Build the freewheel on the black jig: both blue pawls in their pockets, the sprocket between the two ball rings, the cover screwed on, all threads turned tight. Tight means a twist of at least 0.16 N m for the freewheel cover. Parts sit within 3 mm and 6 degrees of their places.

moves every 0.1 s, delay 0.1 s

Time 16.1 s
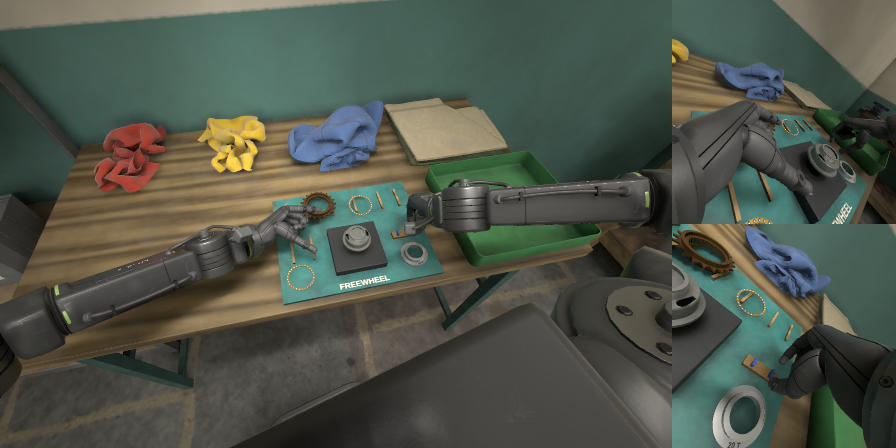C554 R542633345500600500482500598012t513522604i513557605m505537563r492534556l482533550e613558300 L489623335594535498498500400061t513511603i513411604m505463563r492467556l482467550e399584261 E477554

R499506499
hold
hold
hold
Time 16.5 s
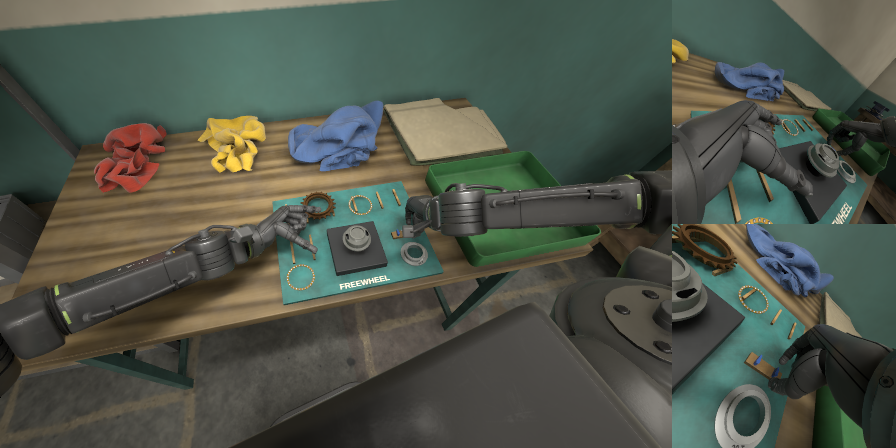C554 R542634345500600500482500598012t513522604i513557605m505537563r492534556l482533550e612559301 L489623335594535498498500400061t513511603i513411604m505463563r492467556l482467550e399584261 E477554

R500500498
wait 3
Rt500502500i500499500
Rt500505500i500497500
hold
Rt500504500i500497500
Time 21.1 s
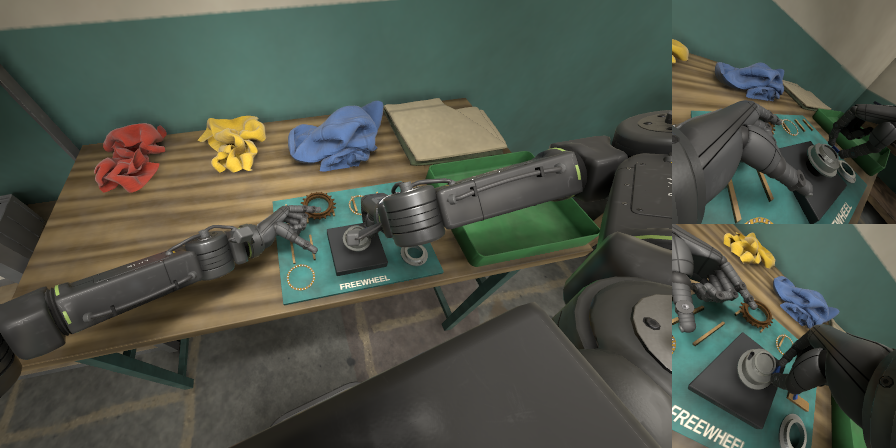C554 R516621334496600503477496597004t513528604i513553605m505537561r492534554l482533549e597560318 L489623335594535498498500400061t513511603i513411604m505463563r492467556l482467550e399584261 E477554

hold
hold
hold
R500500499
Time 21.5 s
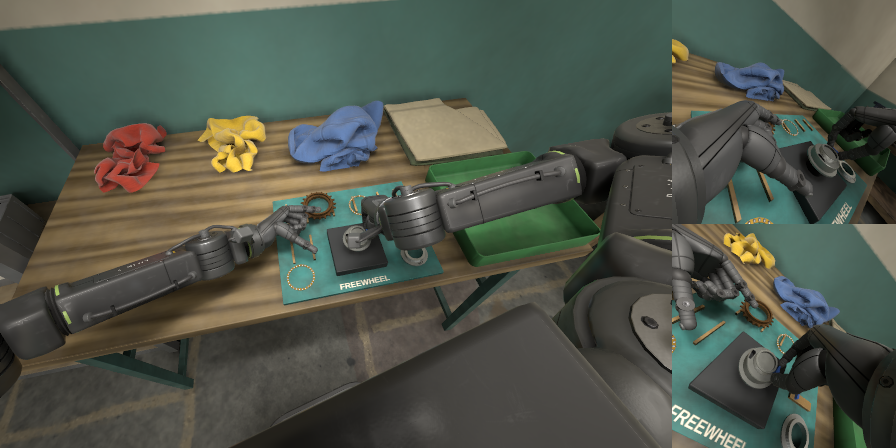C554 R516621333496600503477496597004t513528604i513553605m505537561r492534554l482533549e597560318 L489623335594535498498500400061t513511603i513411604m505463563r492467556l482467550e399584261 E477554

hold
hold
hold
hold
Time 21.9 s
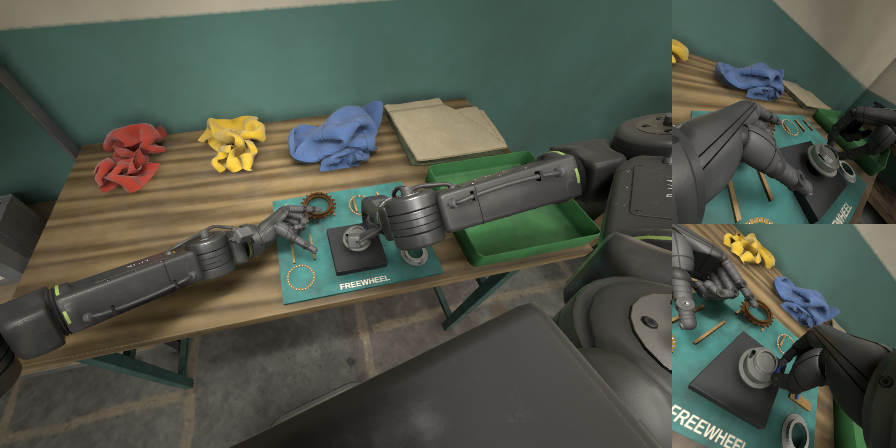C554 R516622333496600503477496597004t513528604i513553605m505537561r492534554l482533549e597560318 L489623335594535498498500400061t513511603i513411604m505463563r492467556l482467550e399584261 E477554

hold
R500499499
hold
hold
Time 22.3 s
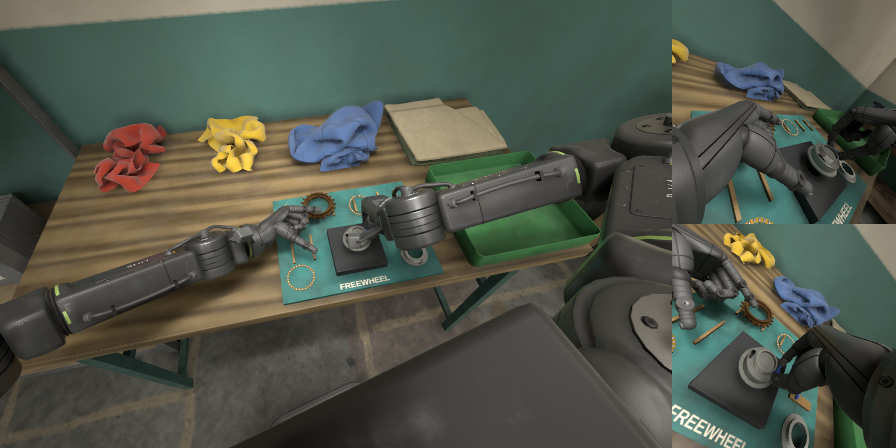C554 R516621333496600503477496597004t513528604i513553605m505537561r492534554l482533549e597560318 L489623335594535498498500400061t513511603i513411604m505463563r492467556l482467550e399584261 E477554

hold
hold
R500500499
hold
R500501499
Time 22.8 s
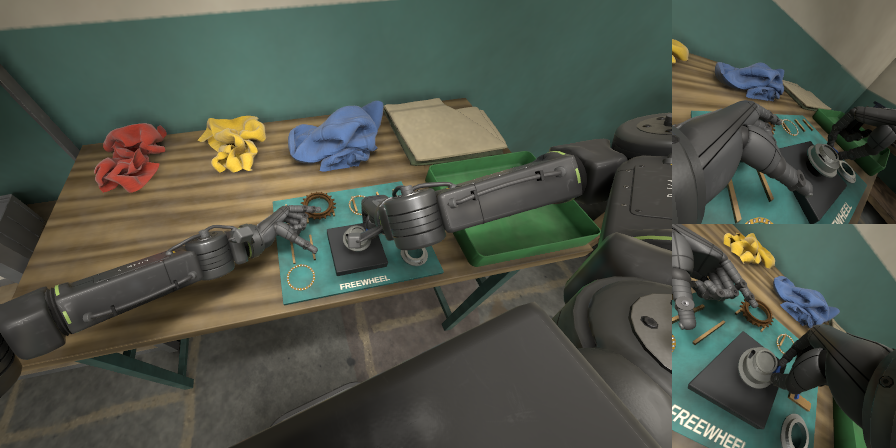C554 R516621333496600503477496597004t513528604i513553605m505537561r492534554l482533549e597560318 L489623335594535498498500400061t513511603i513411604m505463563r492467556l482467550e399584261 E477554

hold
hold
hold
hold
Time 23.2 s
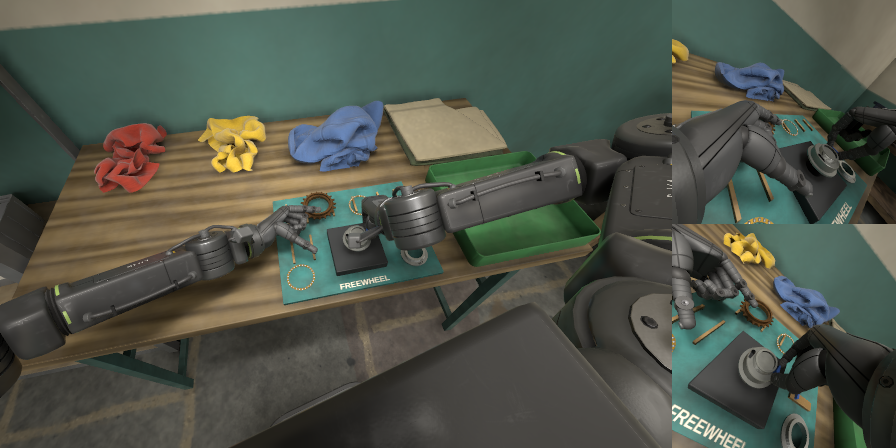C554 R516622334496600503477496597004t513529604i513553605m505537561r492534554l482533549e597560318 L489623335594535498498500400061t513511603i513411604m505463563r492467556l482467550e399584261 E477554

hold
R499501499
hold
hold
hold
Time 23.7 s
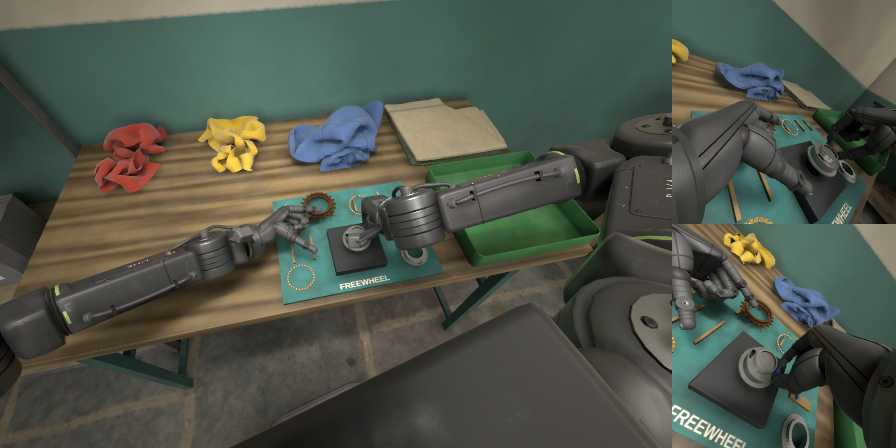C554 R516622334496600503477496597004t513529604i513553605m505537561r492534554l482533549e597560318 L489623335594535498498500400061t513511603i513411604m505463563r492467556l482467550e399584261 E477554

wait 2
Ri500499500
R500500499t500499500i500499500
Ri500501500
R500499499t500498500i500502500
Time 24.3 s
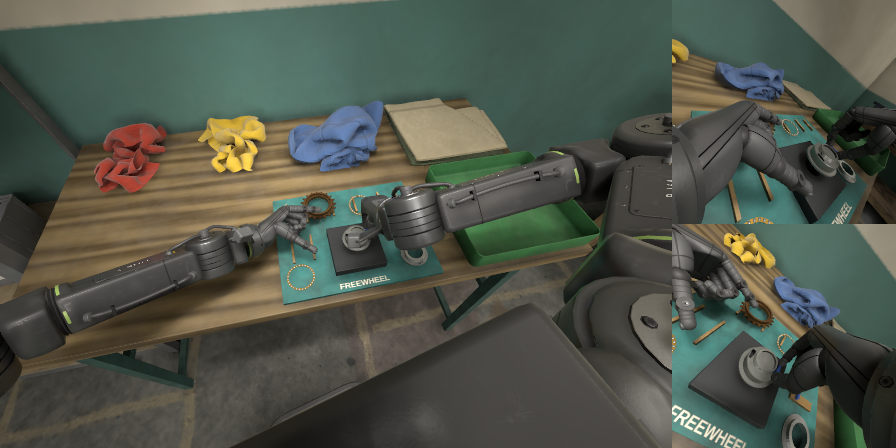C554 R516622334496600503477496597004t513529604i513553606m505537561r492534554l482533549e597560318 L489623335594535498498500400061t513511603i513411604m505463563r492467556l482467550e399584261 E477554

Rt500497500i500503500
R500498499t500496500i500503500
Rt500495501m500500501
Rr500500501l500500501
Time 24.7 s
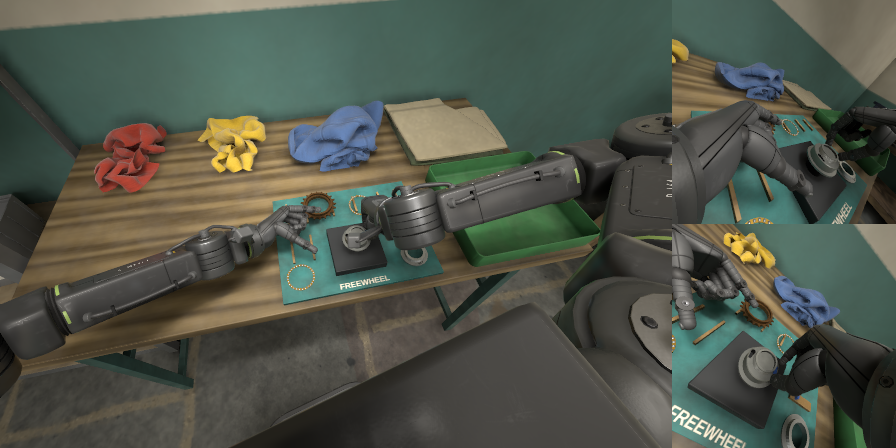C554 R516621333496600503477496597008t513526604i513556606m505537561r492534554l482533549e597560318 L489623335594535498498500400061t513511603i513411604m505463563r492467556l482467550e399584261 E477554

Rt500497500
Rm500500501
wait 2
R511502504500501499500
R524505510499503498500
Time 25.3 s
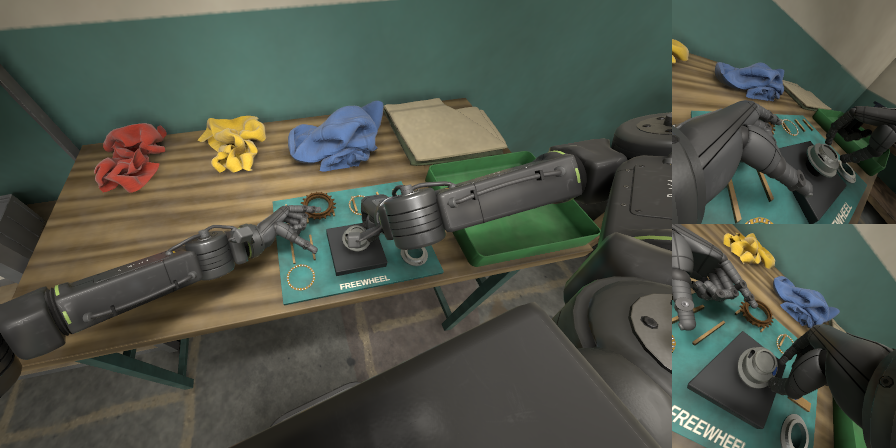C554 R516621334496600503477496597012t513522604i513557606m505537562r492534555l482533550e597560318 L489623335594535498498500400061t513511603i513411604m505463563r492467556l482467550e399584261 E477554

R539509517498505498500
R547511520498506497500
R543510518498506498500
R534508514499505498500
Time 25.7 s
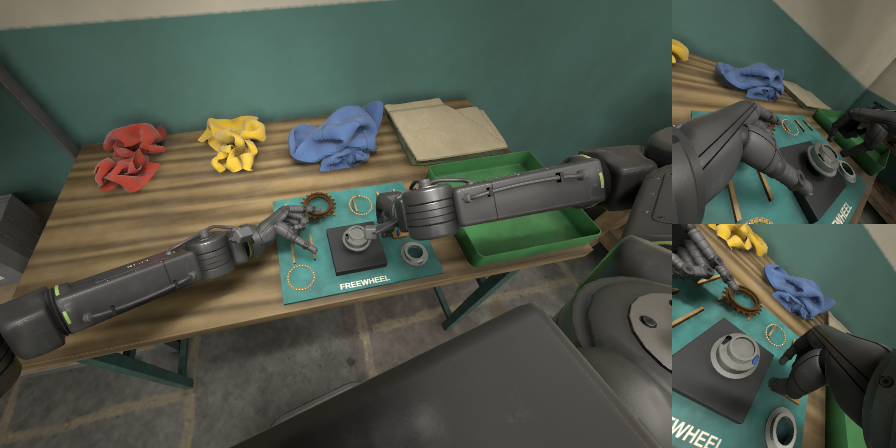C554 R526624338498600502481498598013t513522604i513557606m505537562r492534555l482533550e604559311 L489623335594535498498500400061t513511603i513411604m505463563r492467556l482467550e399584261 E477554

R522504509
R513502505499502499500
R507501502
R504501501
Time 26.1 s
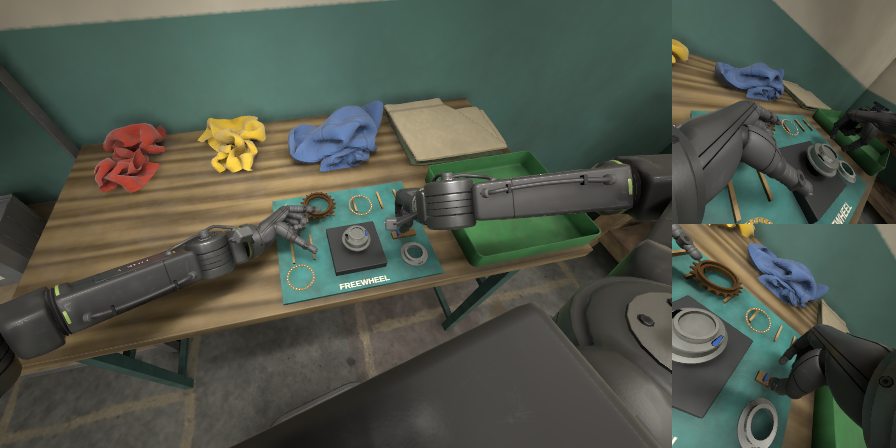C554 R534626342499600500486500599013t513522604i513557606m505537562r492534555l482533550e609558305 L489623335594535498498500400061t513511603i513411604m505463563r492467556l482467550e399584261 E477554

hold
hold
R500499499
R500499499
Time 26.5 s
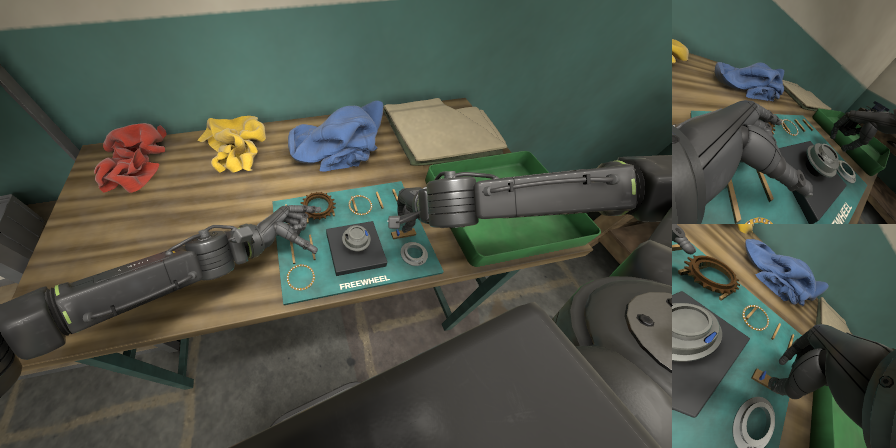C554 R536626343500600500486500599013t513522604i513557606m505537562r492534555l482533550e610558305 L489623335594535498498500400061t513511603i513411604m505463563r492467556l482467550e399584261 E477554

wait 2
R499505499501498499500
R498511499501496499500
R497516499500496500500
R497517499500496500500
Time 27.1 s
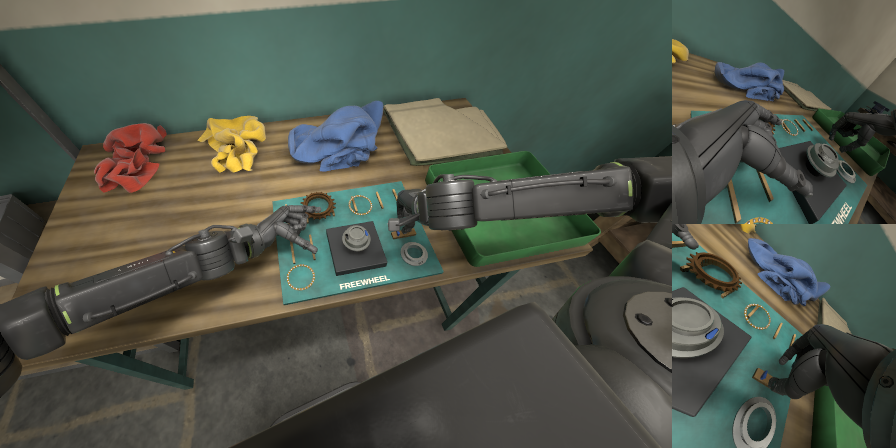C554 R535628343500600500484500599013t513522604i513557606m505537562r492534555l482533550e610558305 L489623335594535498498500400061t513511603i513411604m505463563r492467556l482467550e399584261 E477554

R498515499
R499512498e495501506
R499508498
R499505499
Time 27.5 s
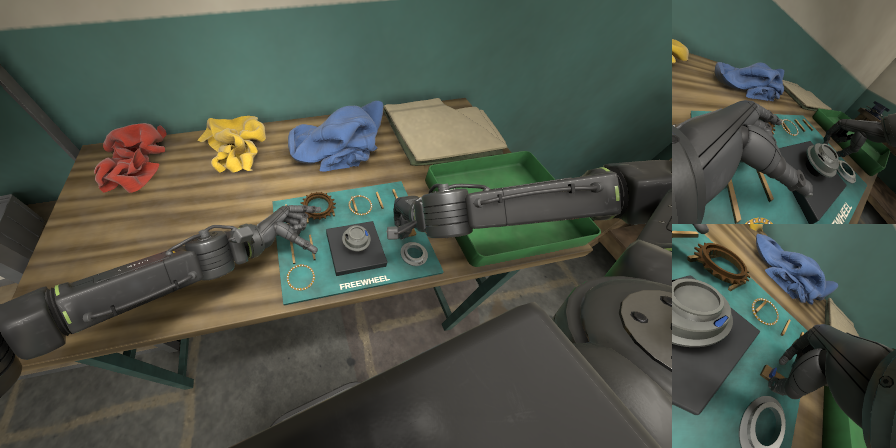C554 R535633343500600500481500598013t513522604i513557606m505537562r492534555l482533550e608559306 L489623335594535498498500400061t513511603i513411604m505463563r492467556l482467550e399584261 E477554

hold
R500502499
hold
hold
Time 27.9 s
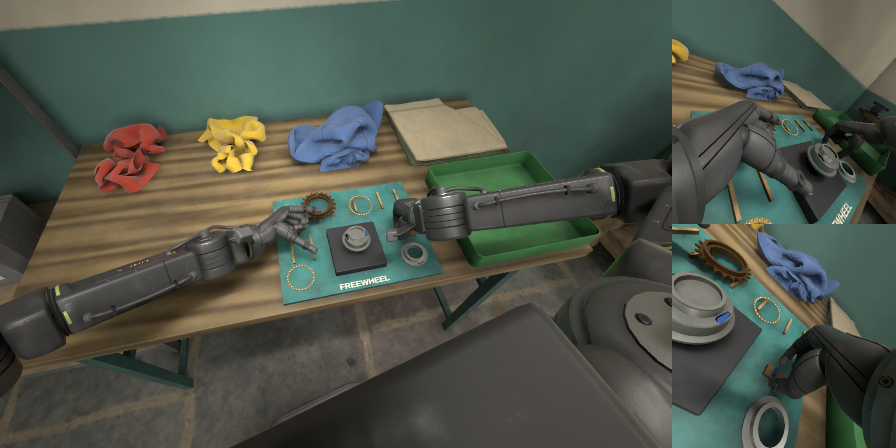C554 R535635343500600500481500598013t513522604i513557606m505537562r492534555l482533550e608559307 L489623335594535498498500400061t513511603i513411604m505463563r492467556l482467550e399585261 E477554

hold
hold
hold
R499499499
hold
hold
R499499499
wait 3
Rt500504501i500494500
hold
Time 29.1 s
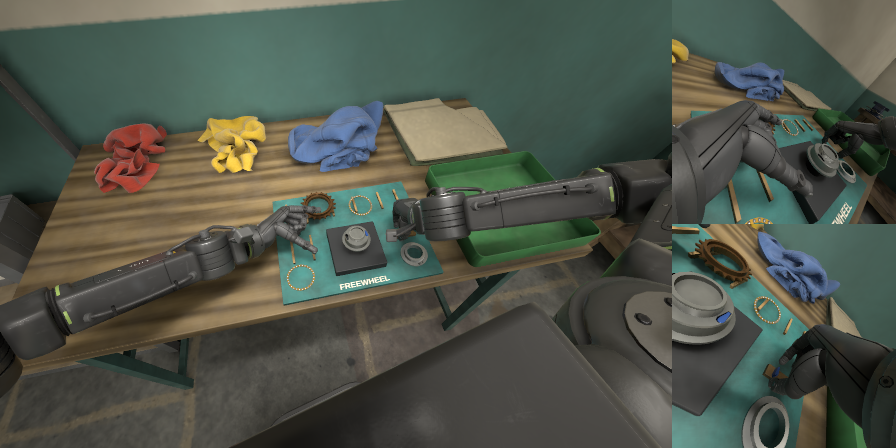C554 R535635343500600500481500598012t513522604i513557606m505537562r492534555l482533550e607560307 L489623335594535498498500400061t513511603i513411604m505463563r492467556l482467550e399585261 E477554

Rt500505500i501493500
Rt500506500i501493500
Rt500506500i501493500
Rt500502499i500497499
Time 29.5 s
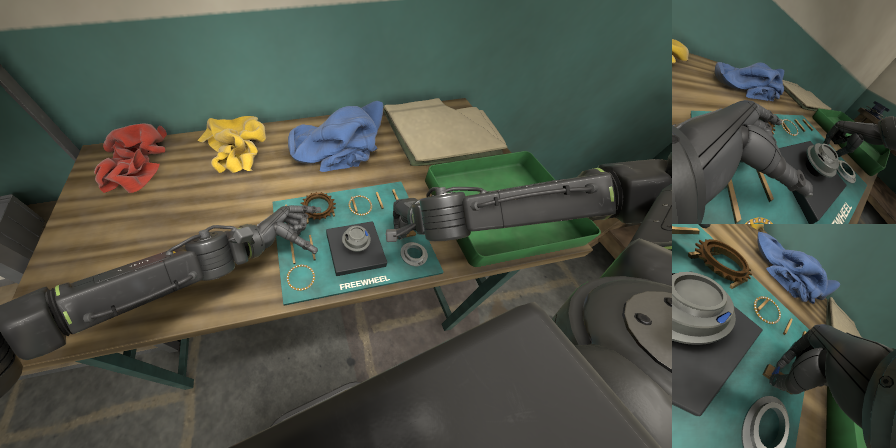C554 R535635343500600500481500598004t513527606i513550607m505537562r492534555l482533550e608559307 L489623335594535498498500400061t513511603i513411604m505463563r492467556l482467550e399585261 E477554

Rm500500499
Rr500500499
Rl500500499
hold
hold
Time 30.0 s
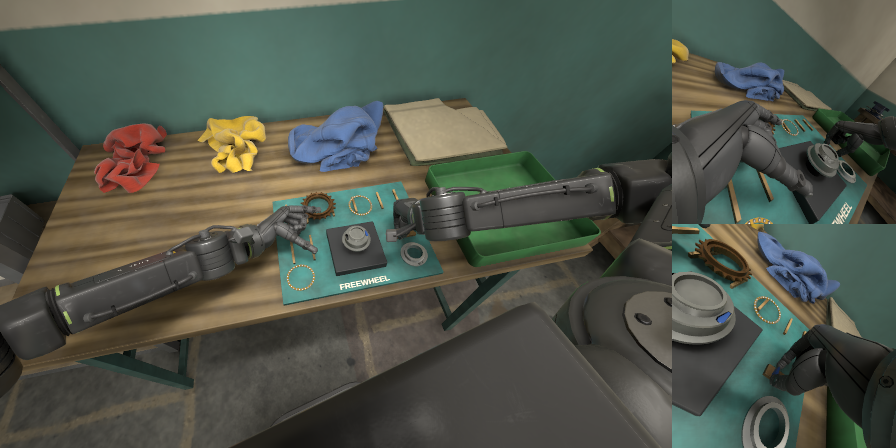C554 R535635343500600500481500598005t513526605i513550606m505537561r492534554l482533549e607560307 L489623335594535498498500400061t513511603i513411604m505463563r492467556l482467550e399585261 E477554

R499488499500493500500
R499476499500484500500
R500468499500467500500
R500466498499452500500
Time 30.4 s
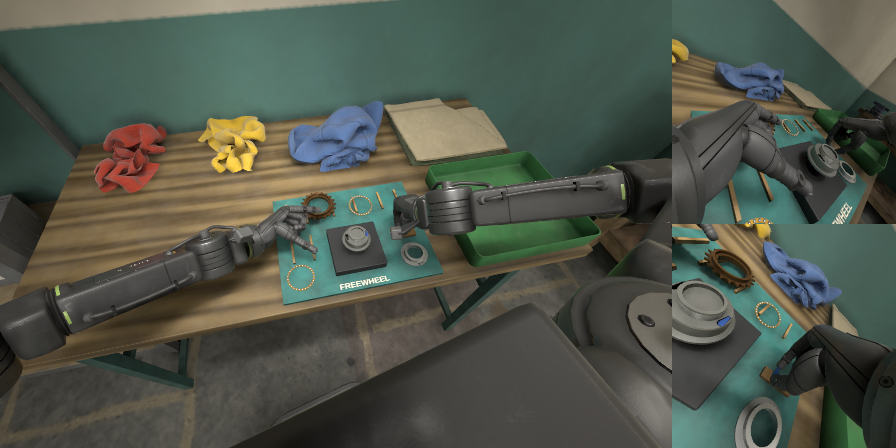C554 R535630343501600500467501594005t513526605i513550606m505537561r492534554l482533549e611557303 L489623335594535498498500400061t513511603i513411604m505463563r492467556l482467550e399585261 E477554

R499465498500442500500
R498466499500437501500
R492469499501435503500
R486475497501434503500
